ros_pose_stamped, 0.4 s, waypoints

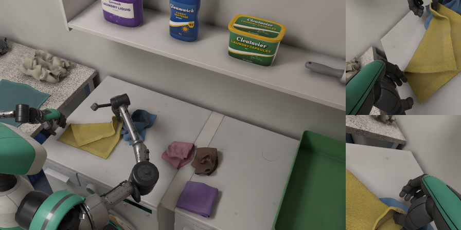R 655 -23 915, 4 4 -100, 77 63 6, 34, tips 15 22 124, 21 72 125, 4 72 125, -13 72 122, -27 74 110. L 479 175 900, 5 -1 -100, -99 11 -5, 34, tips 15 -22 124, 21 -71 125, 4 -71 125, -13 -72 122, -27 -74 109. Base. Camera -224 -719 2066, 62 30 -72, 44 -90 0
right_pose: {position: {x: 0.6552, y: -0.0230, z: 0.9151}, orientation: {x: 0.429, y: 0.903, z: 0.026, w: 0.012}}
right_gripper: {position: 0.0345}
right_thumb: {thumb_x: 0.0153, thumb_y: 0.0222, thumb_z: 0.1245}
right_index: {index_x: 0.0212, index_y: 0.0717, index_z: 0.1251}
right_middle: {middle_x: 0.0043, middle_y: 0.0716, middle_z: 0.1254}
right_ring: {ring_x: -0.0126, ring_y: 0.0719, ring_z: 0.1218}
right_little: {little_x: -0.0271, little_y: 0.0737, little_z: 0.1097}
left_pose: {position: {x: 0.4791, y: 0.1751, z: 0.8999}, orientation: {x: -0.668, y: 0.744, z: -0.019, w: 0.016}}
left_gripper: {position: 0.0338}
left_thumb: {thumb_x: 0.0152, thumb_y: -0.0225, thumb_z: 0.1245}
left_index: {index_x: 0.0211, index_y: -0.0713, index_z: 0.1252}
left_middle: {middle_x: 0.0037, middle_y: -0.0711, middle_z: 0.1253}
left_ring: {ring_x: -0.0125, ring_y: -0.0721, ring_z: 0.1217}
left_little: {little_x: -0.0272, little_y: -0.0739, little_z: 0.1095}
base: {forward: 0.0000, left: 0.0000, turn_left: 0.000}

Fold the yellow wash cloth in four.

right_pose: {position: {x: 0.6421, y: -0.0283, z: 0.9427}, orientation: {x: 0.470, y: 0.882, z: 0.022, w: 0.015}}
right_gripper: {position: 0.0343}
right_thumb: {thumb_x: 0.0153, thumb_y: 0.0223, thumb_z: 0.1245}
right_index: {index_x: 0.0212, index_y: 0.0718, index_z: 0.1250}
right_middle: {middle_x: 0.0040, middle_y: 0.0722, middle_z: 0.1254}
right_ring: {ring_x: -0.0126, ring_y: 0.0720, ring_z: 0.1217}
right_little: {little_x: -0.0271, little_y: 0.0738, little_z: 0.1097}
left_pose: {position: {x: 0.4788, y: 0.1719, z: 0.8990}, orientation: {x: -0.672, y: 0.740, z: -0.020, w: 0.017}}
left_gripper: {position: 0.0341}
left_thumb: {thumb_x: 0.0153, thumb_y: -0.0221, thumb_z: 0.1245}
left_index: {index_x: 0.0211, index_y: -0.0714, index_z: 0.1251}
left_middle: {middle_x: 0.0037, middle_y: -0.0713, middle_z: 0.1254}
left_ring: {ring_x: -0.0125, ring_y: -0.0720, ring_z: 0.1217}
left_little: {little_x: -0.0272, little_y: -0.0737, little_z: 0.1095}
base: {forward: 0.0000, left: -0.0002, turn_left: 0.000}
